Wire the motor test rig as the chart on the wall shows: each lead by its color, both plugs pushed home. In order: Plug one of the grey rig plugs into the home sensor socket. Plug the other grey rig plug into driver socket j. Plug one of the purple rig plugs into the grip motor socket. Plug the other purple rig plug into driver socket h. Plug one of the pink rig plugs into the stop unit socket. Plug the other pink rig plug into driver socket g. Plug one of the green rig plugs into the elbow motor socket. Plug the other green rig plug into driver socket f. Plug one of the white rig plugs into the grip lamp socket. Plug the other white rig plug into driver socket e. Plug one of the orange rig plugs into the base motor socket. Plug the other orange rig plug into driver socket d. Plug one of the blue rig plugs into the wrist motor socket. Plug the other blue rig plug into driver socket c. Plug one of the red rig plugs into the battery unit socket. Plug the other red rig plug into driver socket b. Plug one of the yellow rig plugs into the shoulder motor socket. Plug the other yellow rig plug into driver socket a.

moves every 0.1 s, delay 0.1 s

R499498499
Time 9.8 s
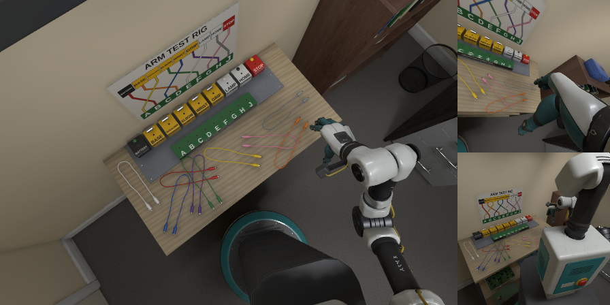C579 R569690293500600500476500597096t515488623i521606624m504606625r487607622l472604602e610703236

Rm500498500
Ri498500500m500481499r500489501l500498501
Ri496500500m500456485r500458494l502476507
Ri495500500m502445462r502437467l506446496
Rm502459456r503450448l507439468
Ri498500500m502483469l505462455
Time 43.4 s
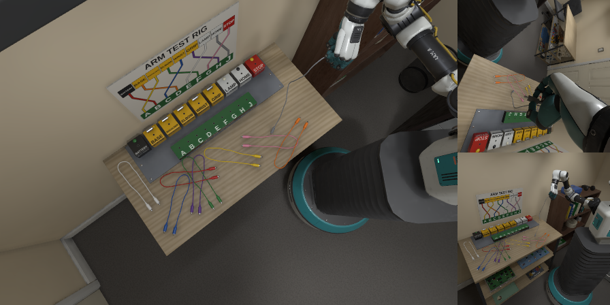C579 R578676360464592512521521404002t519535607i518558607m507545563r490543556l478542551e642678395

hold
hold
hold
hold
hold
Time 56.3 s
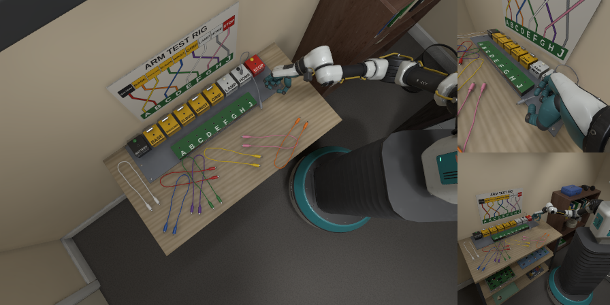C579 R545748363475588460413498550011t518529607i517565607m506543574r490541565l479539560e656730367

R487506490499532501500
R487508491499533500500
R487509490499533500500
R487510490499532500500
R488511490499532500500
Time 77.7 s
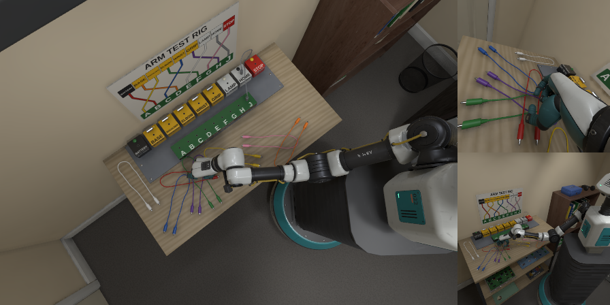C579 R472763275485597482401485499012t517528606i518566608m506544574r490540566l479539560e582725280

hold
hold
hold
hold
hold
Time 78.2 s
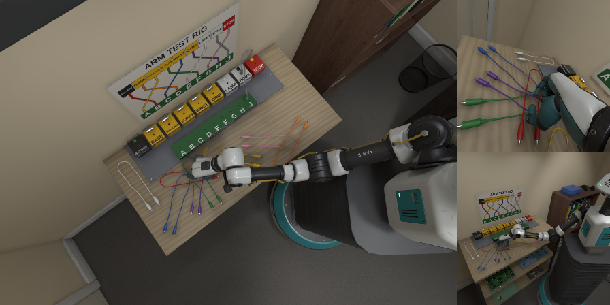C579 R471764275486597482401485499012t517528606i518566608m506544574r490540566l479539560e581725280

hold
R500491487494500498500
R499484473487500495500
R498481457479500492500
R498486450475499490500
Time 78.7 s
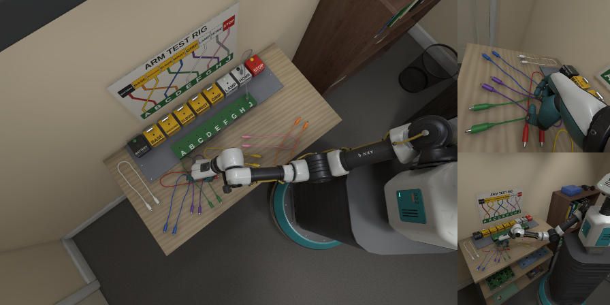C579 R471760267490595470401489500012t517528606i518566608m506544574r490540566l479539560e579722278

R499498455480499492500
R500509466488500495500
R501513480494500497500
R501507490
hold
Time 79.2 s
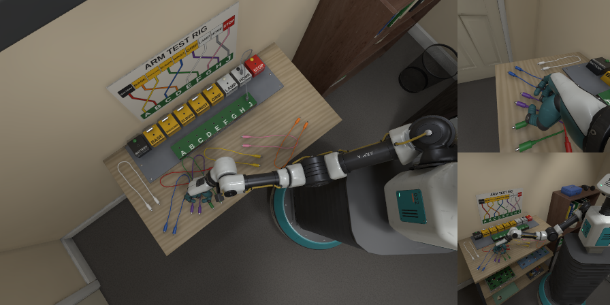C579 R470762249500585447400500501012t517528606i518566608m506544574r490540566l479539560e575717276

hold
R501498499
hold
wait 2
R499510489
R498522480
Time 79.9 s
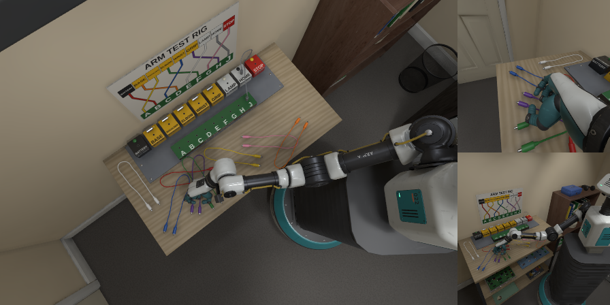C579 R470762249500585447400500501012t517528606i518566608m506544574r490540566l479539560e574717275

R499527480
R499521490
R500517496
R501514499
R504513500
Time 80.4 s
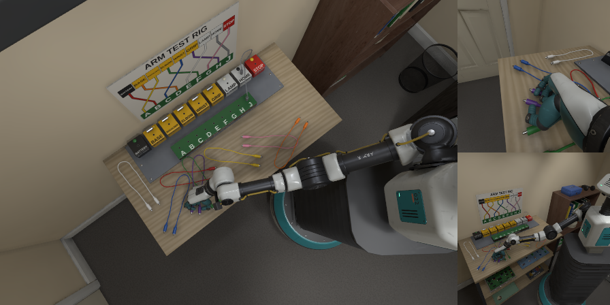C579 R468773242499585447400499501011t517528606i518564606m506544574r490540566l479539560e570710274

Rt500505500i499498502
hold
Ri499499503
Rt500503500i499499503
Ri499499504
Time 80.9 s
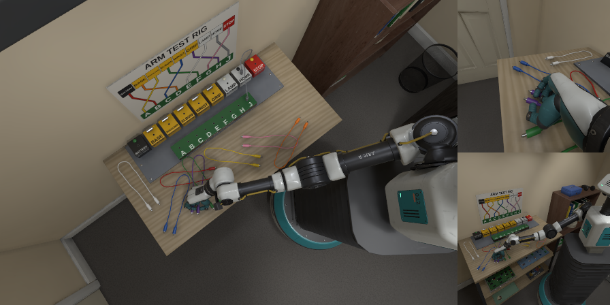C579 R468773242497585447400497501003t517533606i519558604m506544574r490540566l479539560e569709274

Rt500503500
Rt501503500i500499503
Rt501501499i499502502
Rt501503497i500501501m500500498r500500498l500500498
Rm500500497r500500497
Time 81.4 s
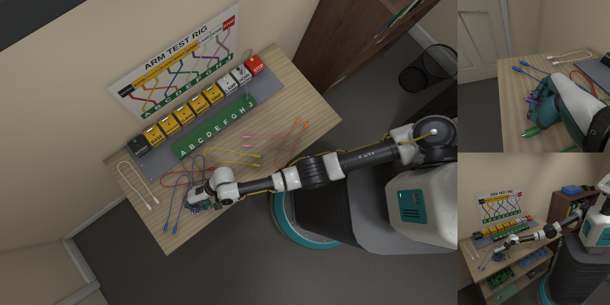C579 R468773243497585447400497501000t518534607i519556605m506544574r490540566l479539560e569709274

R507508499t500504498i499499502m500500497l500500498
R507502499i499499502m500500497r500501498l500501498
R506493499
R505484499t500503499
R502476499t500503499i500498500m500500499r500500499
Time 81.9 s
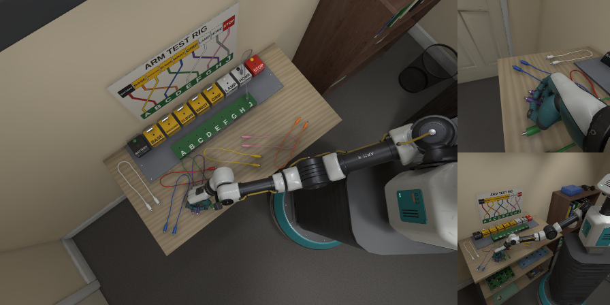C579 R469772242499585447400500501000t518537605i519555606m506544570r490541562l479540556e572713273

R502475499t500503499m500500499l500500499
R502482499t500502502i500498502m500500505r500499504l500499503
Rt500502502i500498502
Rt500503501i500497501
Rt500501499i500498499
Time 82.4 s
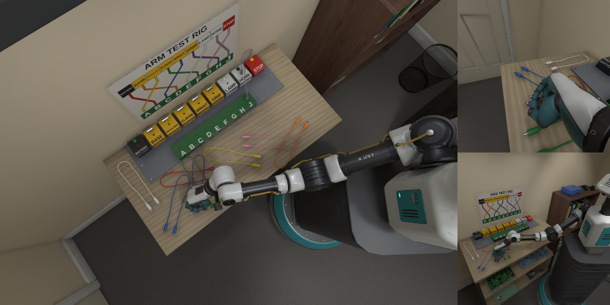C579 R469764242500585447400500501000t518540607i519553608m507543574r490540566l478539559e573714272

R501498500t500505497i501495497m500500497r500501498l501501498
Rt500502498i500497498r500500497
Rt500502499m500500497r500500497l501500497
Ri500498499m500500497r500500497l500500498
R501498499l500500498 B500500507
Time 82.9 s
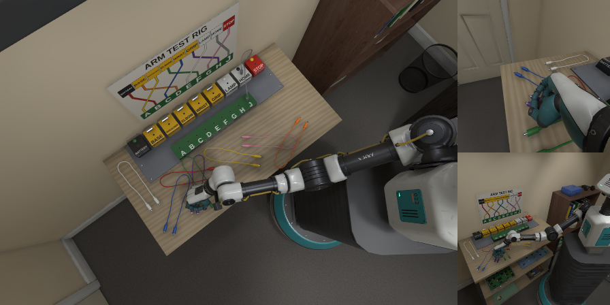C579 R469764242500585447400500501000t517541606i519552608m507544571r490540563l479539556e573714272

Rm500500498 B500501522
Rr499501499 B500501540
B500501553
B500502561
B500502561
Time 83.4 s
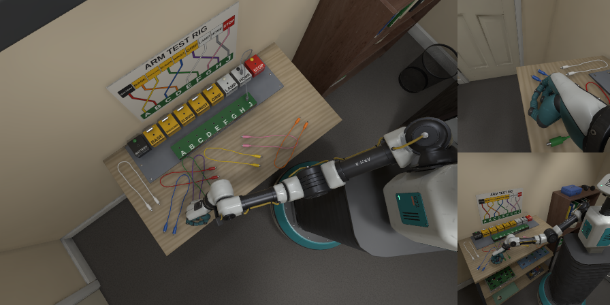C579 R471764220506585447401500488000t517541606i519552608m507544569r490541561l479540555e570714261

B500502553
B500501538
B500500520
hold
Rt500501499
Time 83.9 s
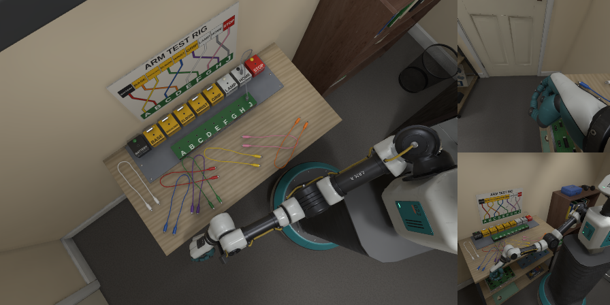C579 R477764196514585449403500474000t517541606i519552608m507544569r490541561l479540555e569714252

hold
hold
hold
R498494513503502500500
R495489528505504501500t500499500i500502500m500500501r500500501l500500501
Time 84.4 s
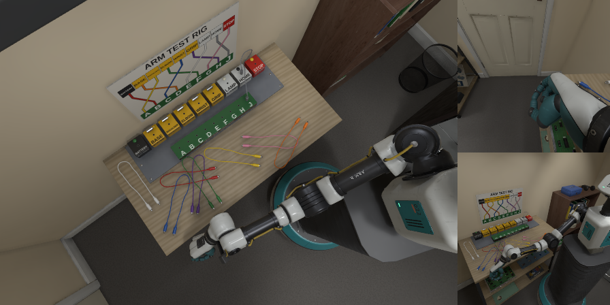C579 R476763197513585450403501475000t517540606i519552608m507544569r490541561l479540555e570715252

R491483543509507501500t500493500i499508500m500500502r500500502l500500502
R489482549512509501500t500489501i498513500m499501504r500499505
R487480553513510502500t500489502i498512500l500500502
R487483554514510502500t500494500i499507500m500500502r500500502l500500502
R487485555514511501500m500500502r500500501
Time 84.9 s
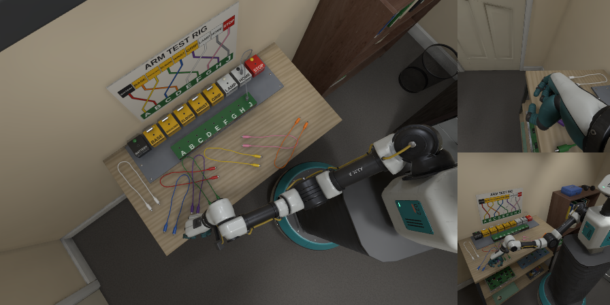C579 R470756223504594465400501491012t517529607i517566608m506544572r490540566l478540558e570719259

R487489555514511501500
R490496545512509501500m500500501l501500501
R494502531509506501500
R497505517505503501500
R499504508l500499501
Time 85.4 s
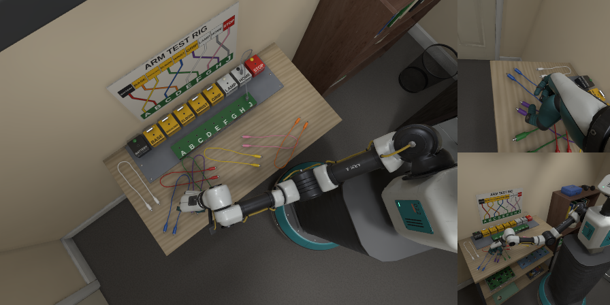C579 R465755244499598482400500504012t517528606i517566608m506544574r490540566l479540559e568720265

hold
hold
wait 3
R501499498
hold
hold
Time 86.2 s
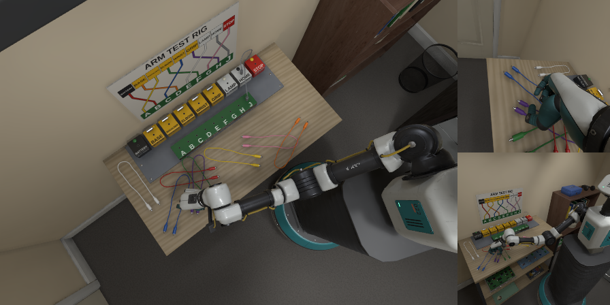C579 R465756244499598482400500504012t517528606i517566608m506544574r490540566l478539560e568720265

hold
Rt504502501i500503502m500499501
Rt525514503i498516509m499502518r500500505l501500501
Rt542532496i502549506m497527545r499509535l500500514
R502498499t543548482i508567490m497579544r494552553l492523540
Rt522555470i507551484m499599513r493596530l483564536
Rt496548468i508524486m501580481r494588500l479577512
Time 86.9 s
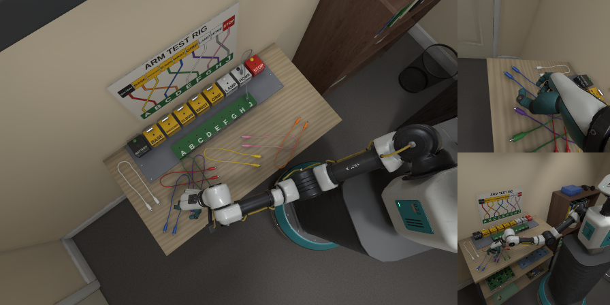C579 R465756244499598482400500504030t566566599i521626610m503595627r487568616l477548591e568720265

Rt487529481i504508493r498549482l487557488
R501498500t490511493i502500500m501511490r500513490l496522487
Rt498493506i494479517m499480514r501494504l500504496
Rt495478513i491447528m499431521r502455516l502484509
Rt485464513i493422521m501401489r505414496l511442510
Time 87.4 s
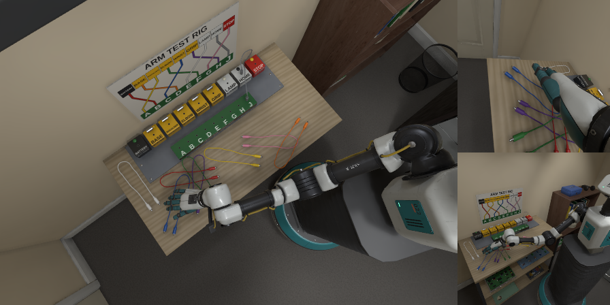C579 R465756244499598482400500504019t557600579i522628612m504639614r483633608l459617591e568720265

Rt472456502i498431506m503420458r506416459l518425480
Rt472462496i500459497m503462456r505452447l515444462
Rt480475493i500484496l510480462
Rt492490497i500494498m500498493
Rt496497496m500500495l501500494
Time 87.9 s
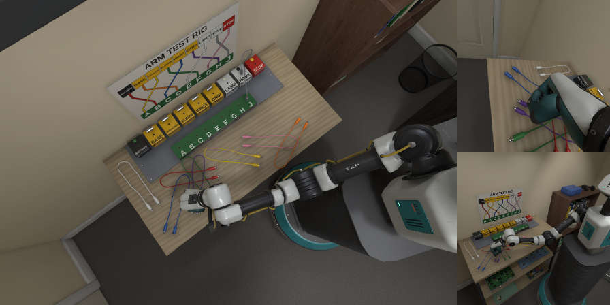C579 R465756244499598482400500504000t524546583i517549625m506543579r490540568l478539563e568720265

R501507500500501500500t497498498i500500501r500500499l500500498
R502522500
R502531501t499499500
R502525500
R502516500
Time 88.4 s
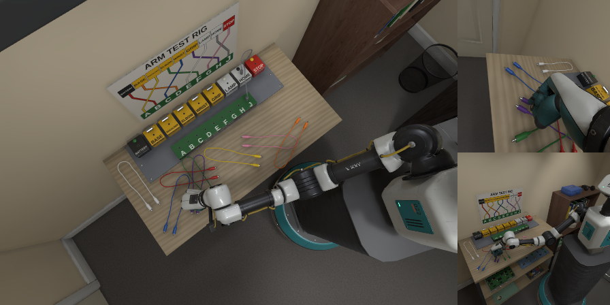C579 R465765245499598482400500505000t521544580i517547624m506543575r490540566l478539560e569721266

R503509499
R504505499
R505503499
R507502499
R509500499
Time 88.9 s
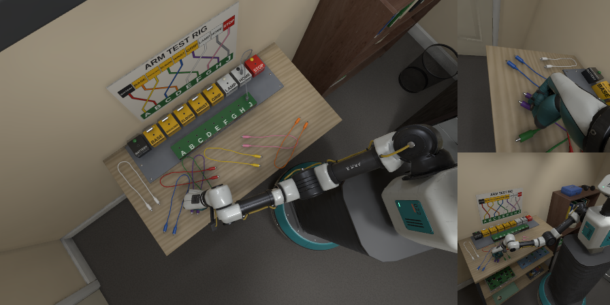C579 R466770244499598482400500505000t521544580i517547624m506543575r490540566l478539560e571723266

R511498498
R511498498
R511499499
R511498499
R509498499
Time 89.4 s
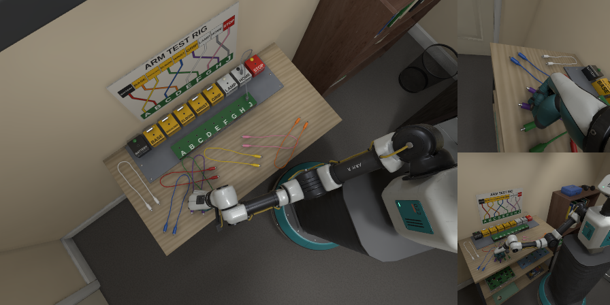C579 R471770244499598482400500505000t521544580i517547624m506543575r490540566l478539560e575727266

R504496499
R501491499
R499482499
R498470499
R498459500
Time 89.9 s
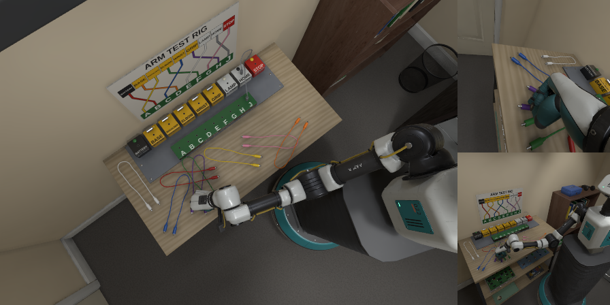C579 R472766244499598482400500505000t521544580i517547624m506543575r490540566l478539560e575726265

R499462500
R500478500
hold
hold
hold
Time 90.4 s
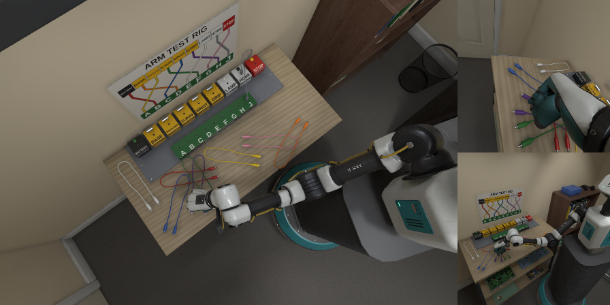C579 R471755244499598482400500505000t521544580i517547624m506543575r490540566l478539560e573725264

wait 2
Rt500501507i499510503
R501498499t498493527i497528505
Rt496470542i498546502
Rt495447534i499547497l501500500
Rt496453516i500531495
